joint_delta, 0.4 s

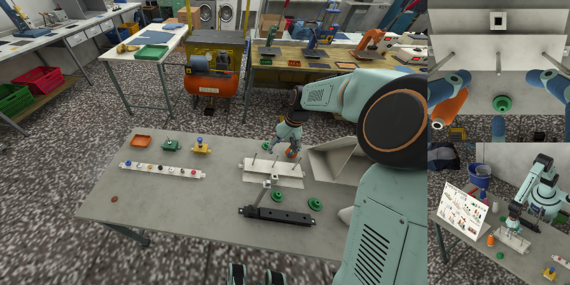R joints 0 25 90 0 55 -60, 518 3 951, 0 0 -100, 49 87 0, 71, tips 0 -44 147, 38 22 147, -38 21 147. Torso joints 239. Base. Camera 51 222 1483, 65 10 -76, 15 -99 0

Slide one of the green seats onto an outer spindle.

R495652286499561505500t500500500i500500500m500501499 B500500500
